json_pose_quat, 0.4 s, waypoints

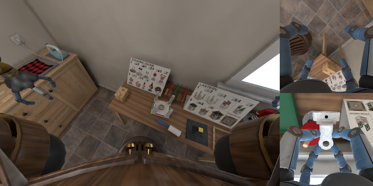R 350 -947 285, -5 2 -100, 94 34 -4, 44, tips 0 -35 179, 32 0 179, 0 29 178, -32 -1 178. L 440 647 343, 0 0 -100, 45 89 0, 130, tips 0 75 179, 74 0 179, 0 -74 179, -75 0 179. Base. Head 0 57. Camera 103 -1 867, 54 0 -84, 0 -100 0
{"right": {"position": [0.350, -0.947, 0.285], "rotation": [0.025, -0.573, -0.819, 0.006], "gripper": 0.044, "thumb": [0.000, -0.035, 0.179], "index": [0.032, 0.000, 0.179], "middle": [0.000, 0.029, 0.178], "ring": [-0.032, -0.001, 0.178]}, "left": {"position": [0.440, 0.647, 0.343], "rotation": [0.001, 0.232, 0.973, 0.000], "gripper": 0.130, "thumb": [0.000, 0.075, 0.179], "index": [0.074, 0.000, 0.179], "middle": [0.000, -0.074, 0.179], "ring": [-0.075, 0.000, 0.179]}, "base": [0.000, 0.000, 0.000], "head": [-0.001, 0.993]}

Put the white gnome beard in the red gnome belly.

{"right": {"position": [0.350, -1.028, 0.277], "rotation": [0.040, -0.565, -0.824, 0.005], "gripper": 0.029, "thumb": [0.000, -0.020, 0.172], "index": [0.011, -0.008, 0.169], "middle": [-0.005, 0.011, 0.170], "ring": [-0.013, 0.004, 0.169]}, "left": {"position": [0.441, 0.647, 0.343], "thumb": [0.000, 0.075, 0.178], "index": [0.075, 0.000, 0.179], "middle": [0.000, -0.075, 0.179]}}
